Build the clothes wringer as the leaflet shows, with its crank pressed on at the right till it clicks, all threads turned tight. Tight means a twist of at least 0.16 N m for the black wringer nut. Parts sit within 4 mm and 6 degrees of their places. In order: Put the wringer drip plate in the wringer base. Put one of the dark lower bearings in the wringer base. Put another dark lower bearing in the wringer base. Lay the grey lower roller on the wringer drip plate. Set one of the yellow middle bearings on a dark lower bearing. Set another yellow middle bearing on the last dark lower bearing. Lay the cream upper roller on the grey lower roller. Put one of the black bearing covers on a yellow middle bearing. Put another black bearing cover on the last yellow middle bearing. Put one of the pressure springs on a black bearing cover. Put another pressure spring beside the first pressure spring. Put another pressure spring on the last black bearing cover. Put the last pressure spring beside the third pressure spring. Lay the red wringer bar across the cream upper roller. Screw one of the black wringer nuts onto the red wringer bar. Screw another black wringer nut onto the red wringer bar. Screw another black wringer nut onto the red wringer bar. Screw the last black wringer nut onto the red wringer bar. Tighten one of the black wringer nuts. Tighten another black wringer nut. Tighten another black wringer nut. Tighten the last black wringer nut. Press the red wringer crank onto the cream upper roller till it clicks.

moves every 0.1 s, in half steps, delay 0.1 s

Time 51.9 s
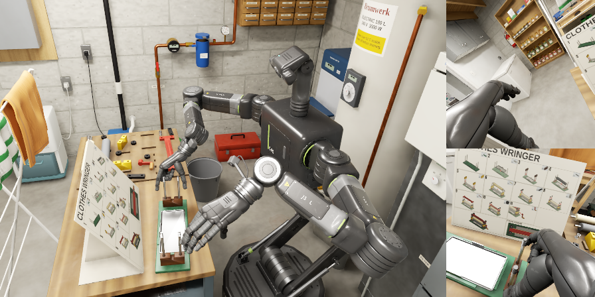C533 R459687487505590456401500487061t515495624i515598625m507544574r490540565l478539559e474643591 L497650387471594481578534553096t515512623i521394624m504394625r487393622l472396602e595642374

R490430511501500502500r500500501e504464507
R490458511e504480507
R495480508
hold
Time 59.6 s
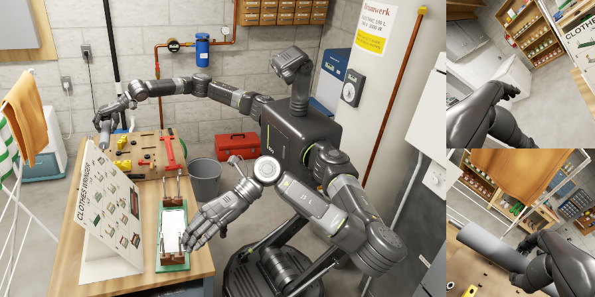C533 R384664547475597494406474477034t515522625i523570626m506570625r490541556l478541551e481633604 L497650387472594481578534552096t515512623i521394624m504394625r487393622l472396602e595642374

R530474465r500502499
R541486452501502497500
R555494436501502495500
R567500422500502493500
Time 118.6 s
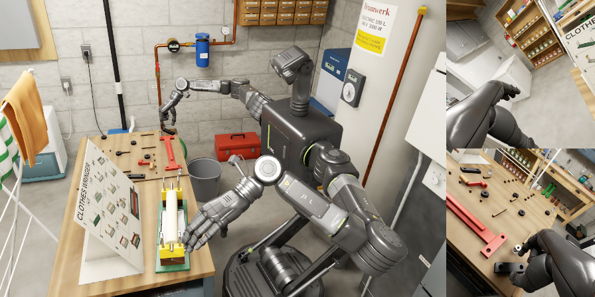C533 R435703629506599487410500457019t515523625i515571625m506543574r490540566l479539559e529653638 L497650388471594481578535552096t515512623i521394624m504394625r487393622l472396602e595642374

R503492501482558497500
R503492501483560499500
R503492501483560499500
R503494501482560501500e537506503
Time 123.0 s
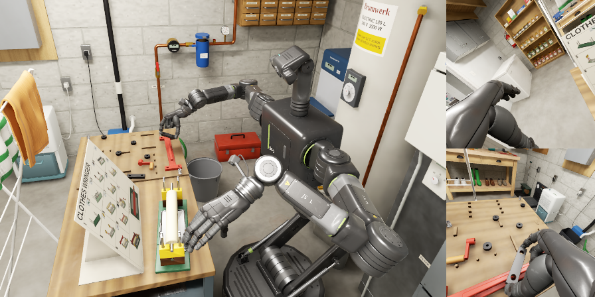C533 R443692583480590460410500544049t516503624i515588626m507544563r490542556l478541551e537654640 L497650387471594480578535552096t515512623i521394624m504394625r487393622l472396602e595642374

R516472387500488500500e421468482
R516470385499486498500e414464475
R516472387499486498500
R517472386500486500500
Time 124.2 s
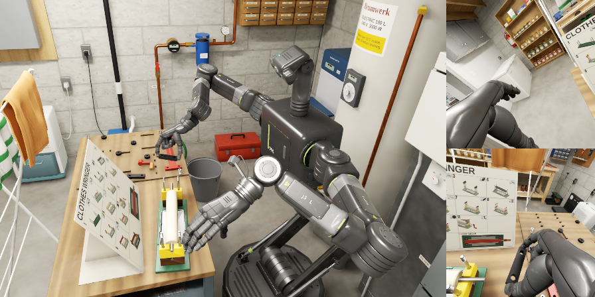C533 R454676512492590456402500519049t516503624i515588626m507545562r490543556l478541551e485626608 L497650387472594481578534553096t515512623i521394624m504394625r487393622l472396602e595642374

R515476406500488500500
R514482426498490501500
R510486447498494501500e485482444
R508492448498494501500e487482445
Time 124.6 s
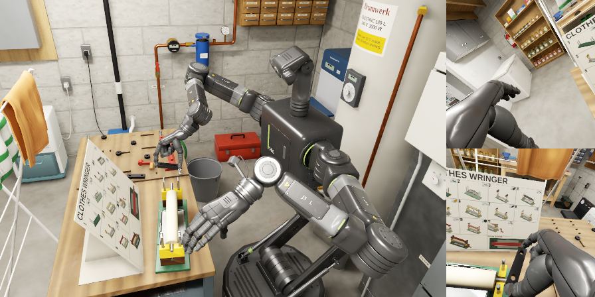C533 R457671493496590456401500511049t516503624i515588626m507545562r490543556l478541551e477620589 L497650387472594481578534553096t515512623i521394624m504394625r487393622l472396602e595642374

R511494430500492500500
R515498409500490500500
R517500394500488500500
R518500388498486501500e489496394
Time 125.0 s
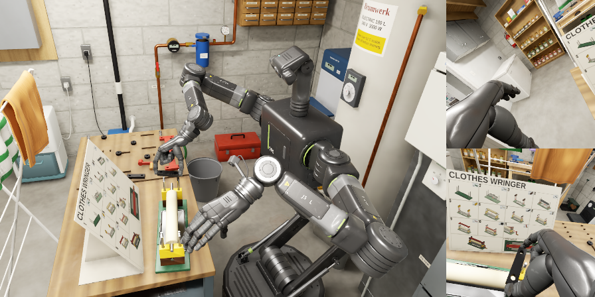C533 R459670478498590456400500506049t516503624i515588626m507545562r490543556l478541551e473617575 L497650387471594481578535553096t515512623i521394624m504394625r487393622l472396602e595642374

R520500387498486501500e497494394
R518500388498488501500e503498393
R518498388497488499500e507504397
R518500388499488498500
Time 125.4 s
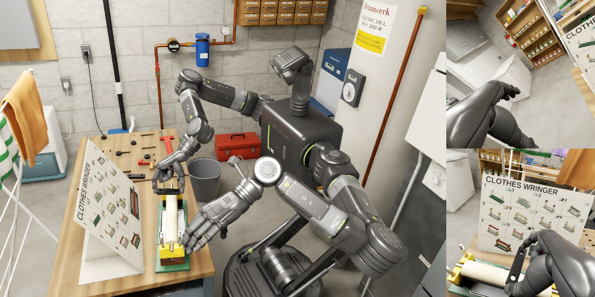C533 R463671454502590456400500496049t516503624i515588626m507545562r490543556l478541551e472616553 L497650387471594481578534553096t515512623i521394624m504394625r487393622l472396602e595642374

R516500392498488501500
R515500406498488501500
R511498430498492501500
R507496458498496501500e513504459
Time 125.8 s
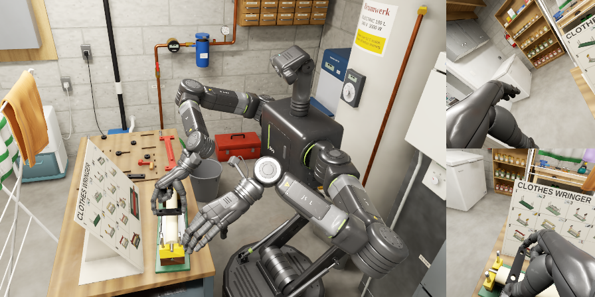C533 R467672431506590457401501488049t516503624i515588626m507545562r490543556l478541551e475620534 L497650387472594481578534553096t515512623i521394624m504394625r487393622l472396602e595642374

R502496485498498501500e510498482
hold
hold
hold
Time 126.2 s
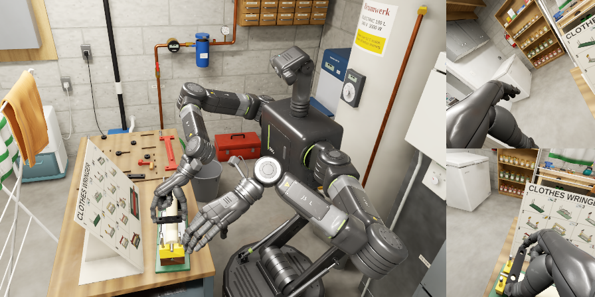C533 R468672425507590456401501485049t516503624i515588626m507545562r490543556l478541551e477620529 L497650387471594481578534552096t515512623i521394624m504394625r487393622l472396602e595642374

hold
hold
R502498503
R502498508
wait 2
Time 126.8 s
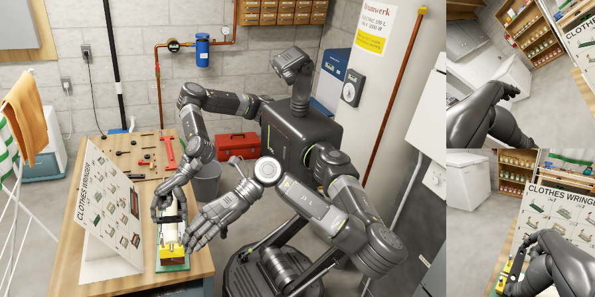C533 R468672426507590456401501485049t516503624i515588626m507545562r490543556l478541551e477620529 L497650387471594481578534553096t515512623i521394624m504394625r487393622l472396602e595642374

hold
R504502484t502516500i500485499
R506508468
R509514469500502500500
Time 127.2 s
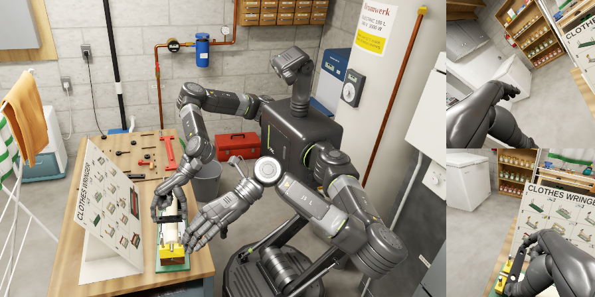C533 R468672425507590456401501486049t516503624i515588626m507545562r490543556l478541551e477620528 L497650387471594481578534552096t515512623i521394624m504394625r487393622l472396602e595642374

R506516480
R502514492
R500514500t499516500i501485500
R499512503
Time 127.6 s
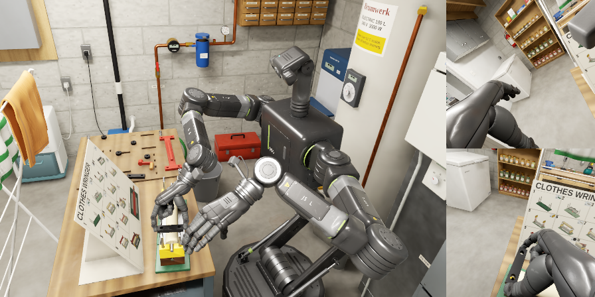C533 R469675419507590456401501486049t517503625i514588625m507545562r490543556l478541551e479623523 L497650387471594481578534553096t515512623i521394624m504394625r487393622l472396602e595642374

R500512504
hold
hold
R501498502
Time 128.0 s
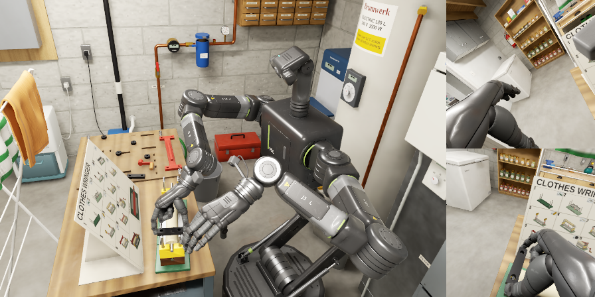C533 R469678420507590456401501486049t516503624i514589625m507545562r490543556l478541551e478625523 L497650387471594481578534553096t515512623i521394624m504394625r487393622l472396602e595642374

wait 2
R502514503
R502534503
R501552502e494542494
R501554502e494548494
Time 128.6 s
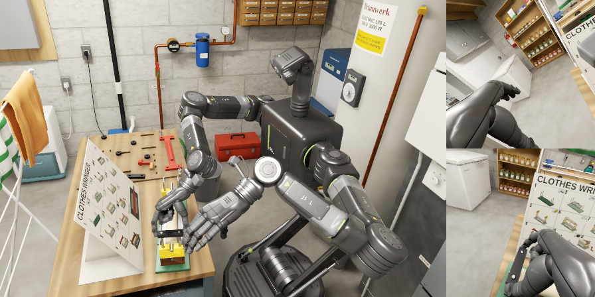C533 R469682420507590456401501487049t516503624i514589625m507545562r490543556l478541551e478627522 L497650387471594481578534553096t515512623i521394624m504394625r487393622l472396602e595642374

R501544502
R502530503t499511500i501488500
R502514503t500504500i500496500
R502504503t500499500i500501500
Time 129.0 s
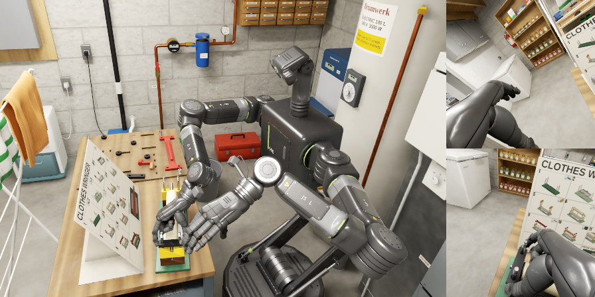C533 R469691419507590456401501486049t515503624i514589625m507545562r490543556l478541551e477634521 L497650387471594481578534553096t515512623i521394624m504394625r487393622l472396602e595642374

Rt501499500
Rt500498500i500502500
R501498502t500498500i500502500
Rt500495500i500507500m500499502r500499501l500499501
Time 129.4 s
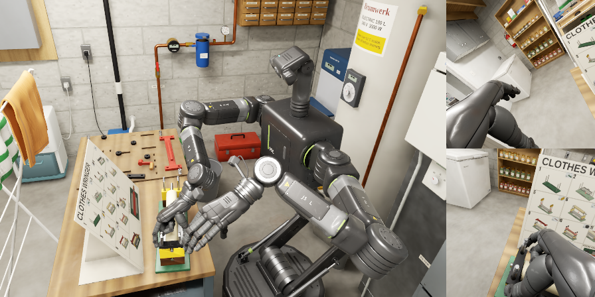C533 R469692420507590456401501486052t516501624i514591625m507545562r490543556l478541551e477635521 L497650387471594481578534553096t515512623i521394624m504394625r487393622l472396602e595642374

Rt500494500i501508500m500499506r500499502l500499504
Rt500496500r500498506l500499503
Rm500500506r500499504l501499506
R499486503m499500506r500498506
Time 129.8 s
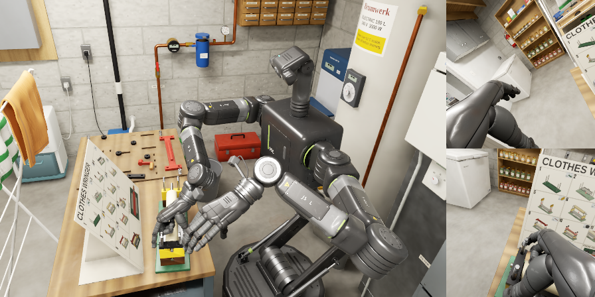C533 R469692419507590456401501486062t515495624i515599625m507544567r490542558l478540554e477635521 L497650387471594481578534553096t515512623i521394624m504394625r487393622l472396602e595642374

R500464504r500499505l501499504
R500438507m500500504r500499503l500500502
R497420511i500499500r500500502l500500501
R494428518e500456516
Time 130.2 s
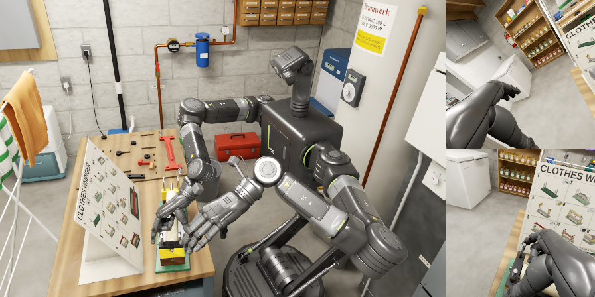C533 R469686420506590456401500486062t515495624i515599625m506544573r490540565l479539559e477632522 L497650387471594481578534553096t515512623i521394624m504394625r487393622l472396602e595642374

R490448522e498464520
R484472535e490484530
R474486553e481496549
R468492574500502500500e477496566
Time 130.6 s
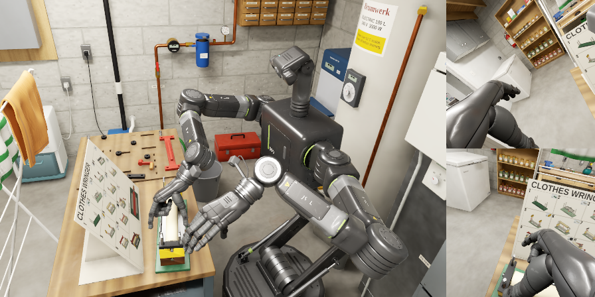C533 R467675424506590456401500486062t515495624i515598625m507544574r490540566l479539559e476625527 L497650387471594481578534553096t515512623i521394624m504394625r487393622l472396602e595642374

R459492591e476496583
R454494601e478494595
R452492602500502500500
R452492602
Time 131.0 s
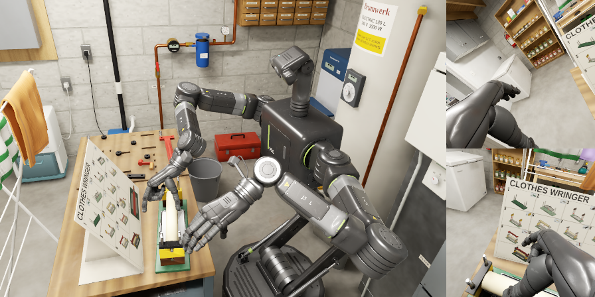C533 R458674441506590456401500487062t515495624i515598625m507544574r490540566l479539559e471624544 L497650387471594481578534552096t515512623i521394624m504394625r487393622l472396602e595642374

R452494602
R450494603500502500500e502502599
R452494602
R454496601500502500500
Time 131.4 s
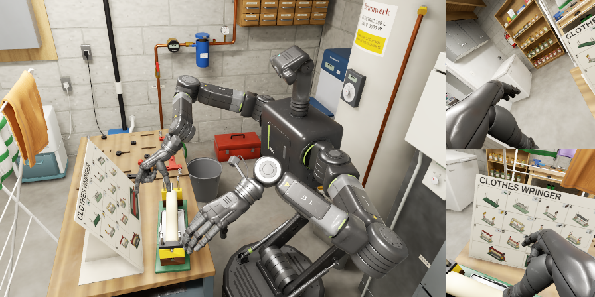C533 R448673462505590456401500489062t515495624i515598625m507544574r490540566l479539559e470625566 L497650387471594481578534553096t515512623i521394624m504394625r487393622l472396602e595642374

R453502604502502499500
R454508601e522514585
R453514599500502500500e526512580
R460516588
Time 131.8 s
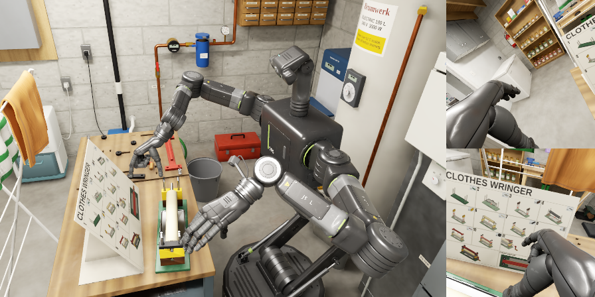C533 R438674483505590456400500490062t515495624i515598625m507544574r490540566l479539559e473628585 L497650387471594481578534553096t515512623i521394624m504394625r487393622l472396602e595642374

R467518572
R475514555
R479514546500502500500
R477520551
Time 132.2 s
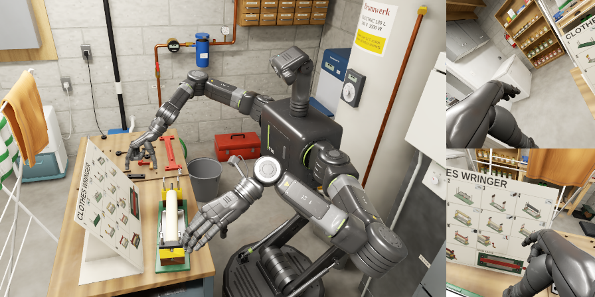C533 R430677498504590456400500491062t515495624i515598625m507544574r490540566l479539559e478631597 L497650387471594481578534552096t515512623i521394624m504394625r487393622l472396602e595642374

R470530565
R465544580500502500500e526518543
R460552585
R461558582501502502500
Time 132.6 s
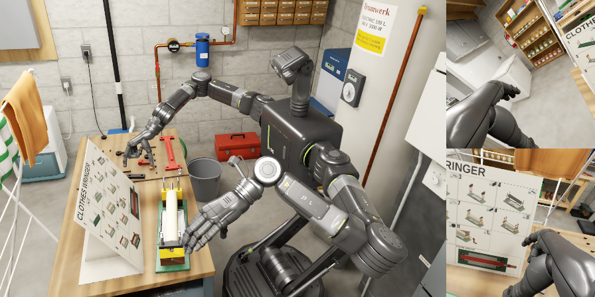C533 R424684510504590456400501492062t515495624i515598625m507544574r490540566l479539559e482635605 L497650387472594481578534553096t515512623i521394624m504394625r487393622l472396602e595642374

R465564577
R471554564500502500500
R478544549
R487526529
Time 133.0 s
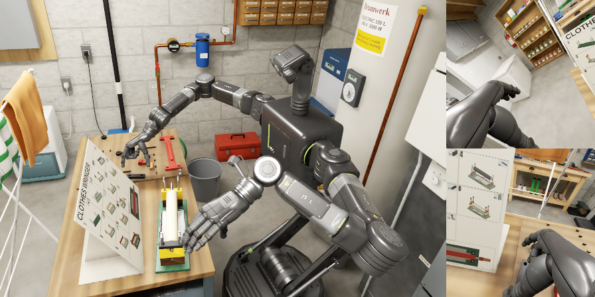C533 R416697527504590456400501493062t515495624i515598625m507544574r490540566l479539559e487641612 L497650387472594481578534552096t515512623i521394624m504394625r487393622l472396602e595641374

R495510515
hold
R502496499
hold
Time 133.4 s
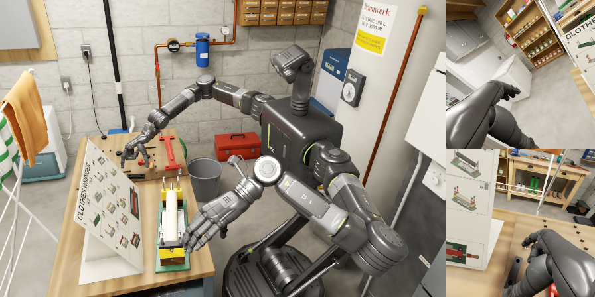C533 R414700530503590456400500493062t515495624i515598625m507544574r490540566l479539559e487641613 L497650387471594481578534552096t515512623i521394624m504394625r487393622l472396602e595641374

hold
hold
R502498499
R502496496
hold
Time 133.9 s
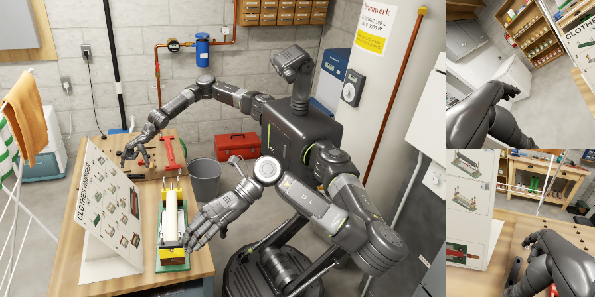C533 R414700530503590456400500493062t515495624i515598625m507544574r490540566l479539559e487641613 L497650387471594481578534552096t515512623i521394624m504394625r487393622l472396602e595641374

hold
hold
R501516502
R501534502
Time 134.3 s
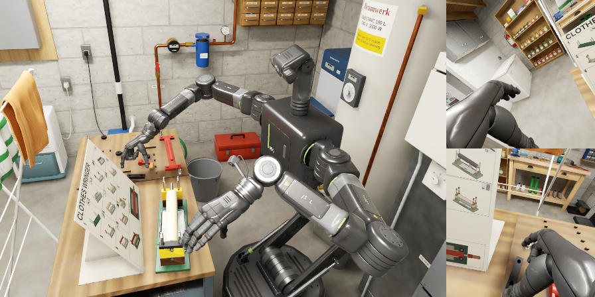C533 R414700529503590456400500493062t515495624i515598625m507544574r490540566l479539559e487641612 L497650387471594481578534552096t515512623i521394624m504394625r487393622l472396602e595641374

R501546502
R500542500t500503500i500496500
R501538502t500506500i500494500e494508494
R503528501i500494500e495504496
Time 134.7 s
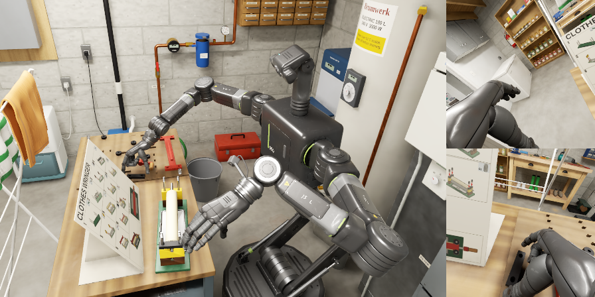C533 R414710529503590456400501493057t516497624i515594625m507544574r490540566l479539559e486644611 L497650387471594481578534552096t515512623i521394624m504394625r487393622l472396602e595642374

R503516501t500505500i500494500e499504498
R502504499t500505500i500494500e499502498
Rt500505500i500494500
hold
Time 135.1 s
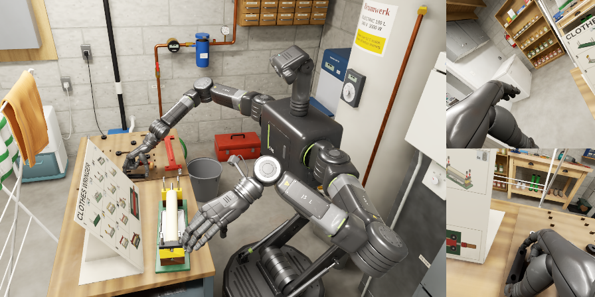C533 R414712529503590456400500493050t516502624i515590625m507544574r490540566l479539559e485645610 L497650387472594481578534553096t515512623i521394624m504394625r487393622l472396602e595642374

Rt499509501i500490501m500500498r500500498l500500498
Rt500515500i501485500m500500497r500500497
Rt500516500i501484500m500500497l501500497
Rt501516500i501484500m500500497r500500497
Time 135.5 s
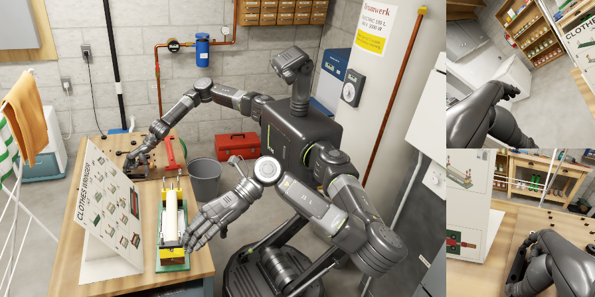C533 R414712529503590456400500493049t515503624i515589625m507544572r490540563l478539558e485645610 L497650387471594481578534552096t515512623i521394624m504394625r487393622l472396602e595642374

Rm500500497r500500497l501501498
Rm500500497l500500498
R501496502t500516500m500500497r500500497l500500498
R503478501
R507456496m500500497r500501497l500501498
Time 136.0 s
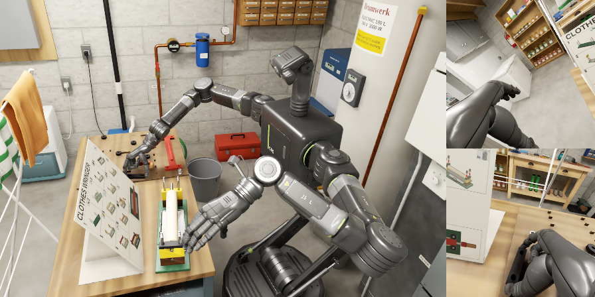C533 R414712530503590456400500493049t516503624i515588625m507544568r490540560l479540555e485645611 L497650387471594481578534552096t515512623i521394624m504394625r487393622l472396602e595642374

R522444482
R541446468t501516500m500500497l500501498
R558446453500498500500m500500497r499501499l500501498
R567444445501496502500e499480498
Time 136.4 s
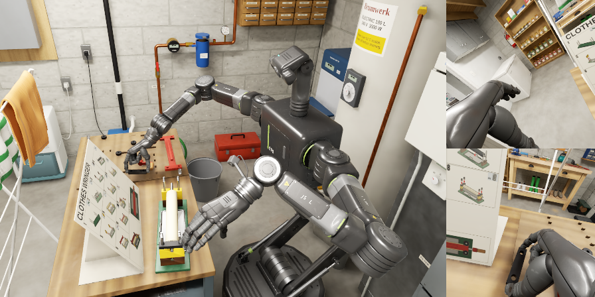C533 R419703526503590456400500493049t515503624i515589625m507544565r491541557l479541552e487643612 L497650387472594481578534552096t515512623i521394624m504394625r487393622l472396602e595642374

R571442440
R573442439500496500500m500501500r500501499
R572444442
R572444442499496498500
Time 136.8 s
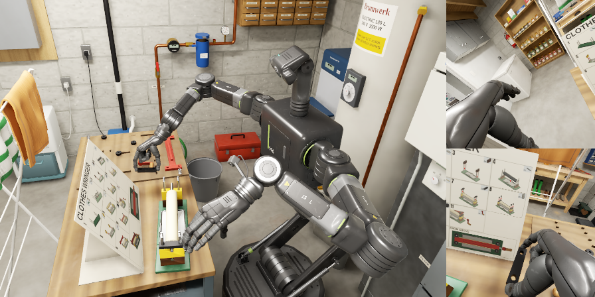C533 R433692514503590456400499491049t515503624i515589625m507544563r490542557l478542551e486639611 L497650387471594481578534553096t515512623i521394624m504394625r487393622l472396602e595642374

R572444442e481474472
R571446443500496500500e478468464
R569446444e477464458
R565448449500496500500
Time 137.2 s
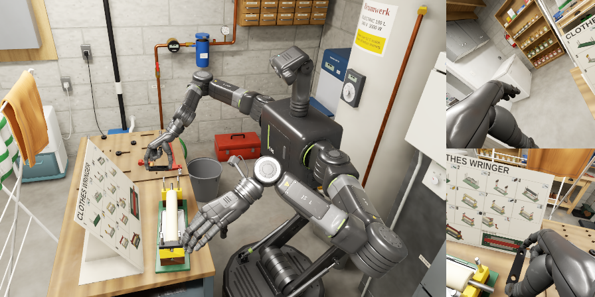C533 R449679501504590456401499489049t515503624i515589625m507545563r490542556l478542551e481632603 L497650387471594481578534552096t515512623i521394624m504394625r487393622l472396602e595642374

R550460460
R536470471
R519484486
hold
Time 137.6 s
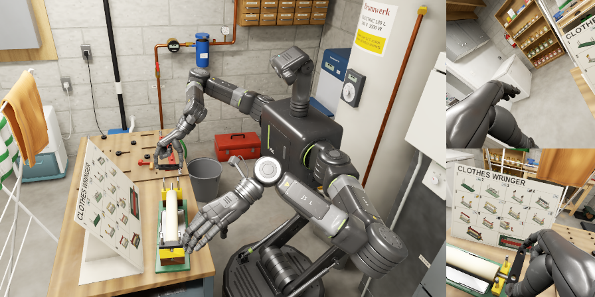C533 R458672493505590456401500488049t515503624i515589625m507545563r490542556l478542551e478628597 L497650387471594481578534553096t515512623i521394624m504394625r487393622l472396602e595642374

hold
hold
hold
hold
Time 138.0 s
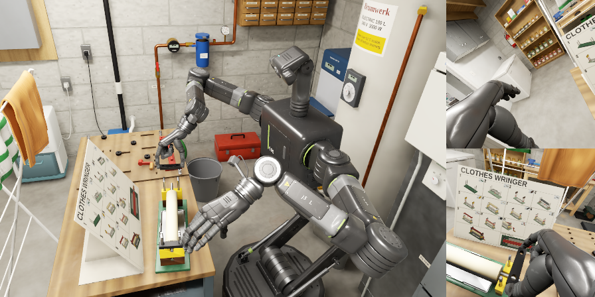C533 R459671493505590456401500488049t515503624i515589625m507545563r490542556l478542551e478628596 L497650387471594481578534553096t515512623i521394624m504394625r487393622l472396602e595642374

R500500504
hold
hold
hold
R504504484
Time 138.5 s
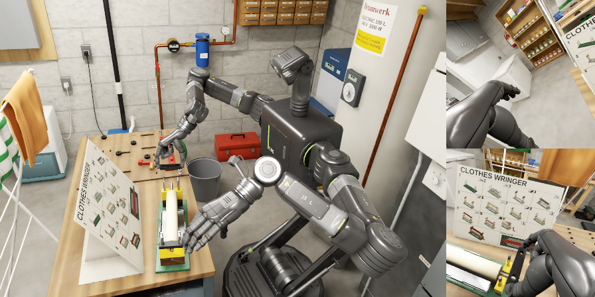C533 R459672493505590456401500488049t515503624i515589625m507545563r490542556l478542551e478628597 L497650387471594481578534553096t515512623i521394624m504394625r487393622l472396602e595642374

R506508468
R507514465
R504516476
R503516489
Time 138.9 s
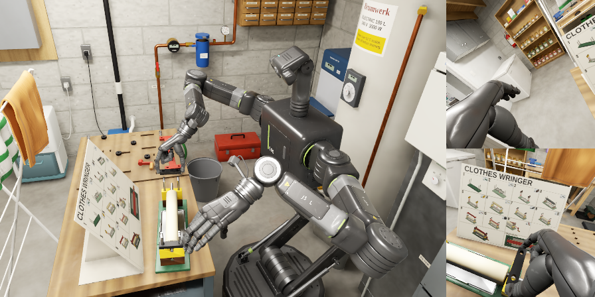C533 R460674487505590456401500488049t515503624i515589625m507545563r490542556l478542551e475628591 L497650387472594481578534553096t515512623i521394624m504394625r487393622l472396602e595642374

R502514499
R501512502
R501512502e499500503
R501508502
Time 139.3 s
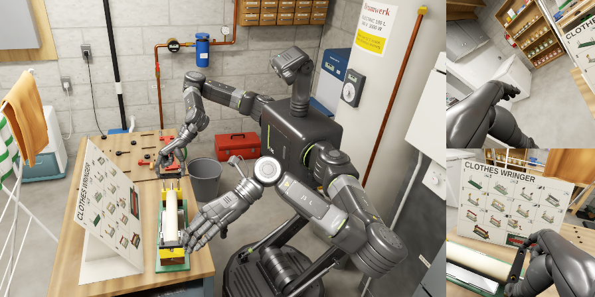C533 R460678486505590456401500488049t515503624i515589625m507545563r490542556l478542551e474630589 L497650387471594481578534552096t515512623i521394624m504394625r487393622l472396602e595642374

Rt502516500r500501500
hold
hold
R502514503
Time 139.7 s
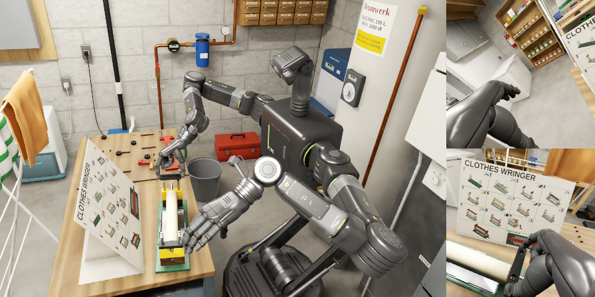C533 R460678486505590456401500488049t516503624i515588625m507545563r490543556l478542551e474630589 L497650387471594481578534553096t515512623i521394624m504394625r487393622l472396602e595642374

R502534503
R501552502
R499554503
R501546502
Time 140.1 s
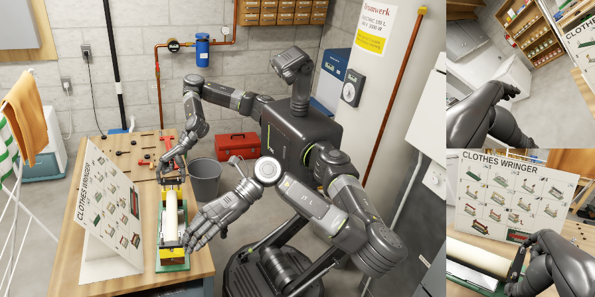C533 R460686486505590456401500488049t516503624i515588625m507545563r490543556l478542551e474633589 L497650387471594481578534553096t515512623i521394624m504394625r487393622l472396602e595642374

R501532502t500512500i500488500
R501516502t500504500i500496500
Rt500499500i500501500
R502500503t500499500
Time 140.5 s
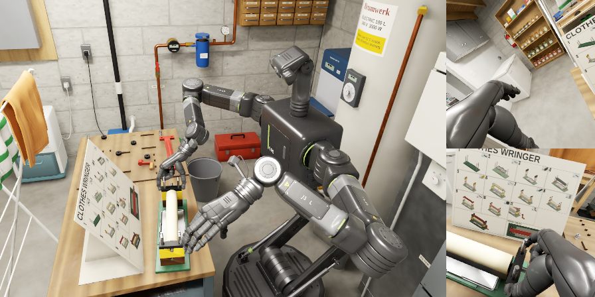C533 R460692486505590456401500488050t516502624i515589625m507545563r490543556l478542551e473638589 L497650387471594481578534553096t515512623i521394624m504394625r487393622l472396602e595642374

Rt500498500i500502500e501492497
Rt500498500i500502500
Rt500495500i500506500m500499502r500499501l500499501
Rt499495500i500507500m500499505r500500503l501498503
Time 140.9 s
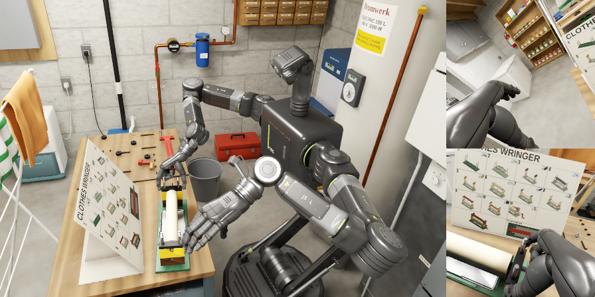C533 R460692487505590456401500488054t516499624i515592625m507545563r490543556l478542551e473637589 L497650387471594481578534553096t515512623i521394624m504394625r487393622l472396602e595642374

Ri500506500m500498507r500499504l501498505
Rm500499507r500499503l500499503
R501484502m500500506r500497504l500500502
R501462502r500498504l500500502
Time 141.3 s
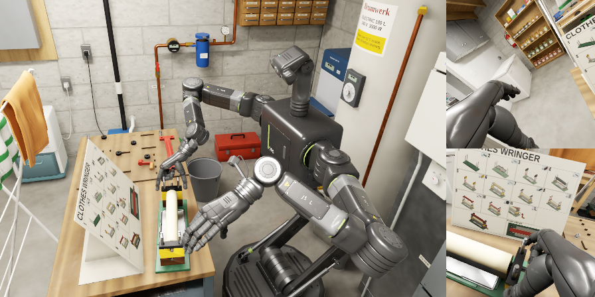C533 R460692487505590456401500488061t515495624i515599625m507543571r490542560l478539555e473637589 L497650387471594481578534553096t515512623i521394624m504394625r487393622l472396602e595642374

R500440507500498500500t500507500i500494500m500501503r500499505l501500504
R498426515t500512500i500489500
R493434535503494501500t500513500i500489500
R487462559505490501500t500512500i500489500l500500501e533484562
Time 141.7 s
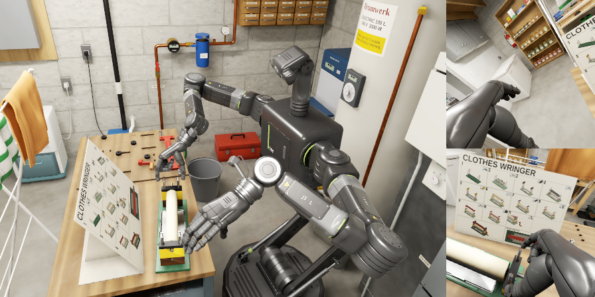C533 R459680488506590457401500486049t515503624i515590626m507544575r490540566l479539559e475632591 L497650387471594481578534553096t515512623i521394624m504394625r487393622l472396602e595642374

R479492581507486500500t500512500i500488500e543502579
R475508597510484501500t500512500i500489500e554512589
R473514605510484501500t500510500i500488500
R474514607509482504500t500509500i500493500
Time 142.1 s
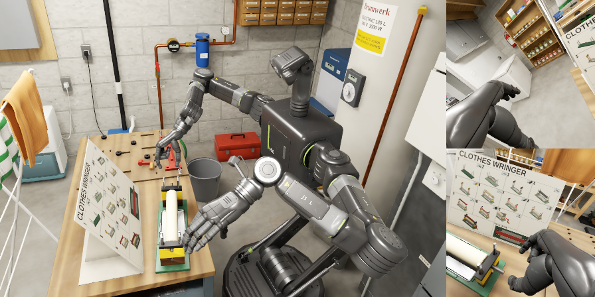C533 R455679506509592463403500477028t515518624i515577626m507544575r490540566l479539559e483632606 L497650387471594481578534552096t515512623i521394624m504394625r487393622l472396602e595642374

R476518606509482504500t500507500i500494500
R474516607509482504500t500502500i500496500
R473516605511482503500t500499500
R473516605512482504500t501504499i501493499m500500498r500500499l500500499
